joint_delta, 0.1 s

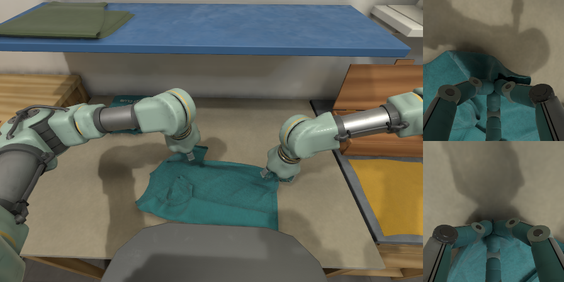R joints 98 37 -123 122 87 -74 -60, 448 -176 50, 21 0 -98, -97 14 -20, 2, tips 0 -10 144, 8 4 143, -7 4 143. L joints 73 29 -78 120 99 -122 -88, 488 97 115, 37 0 -93, 76 -57 30, 1, tips 0 9 144, 7 -4 143, -7 -4 143. Torso joints 361. Base. Head 3 49. Camera 104 3 593, 66 3 -75, 5 -100 0

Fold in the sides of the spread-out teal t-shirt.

R500498495522482488534512t500519488i477487482m524487481 L505510486555514482560514t500482488i476513481m524513482
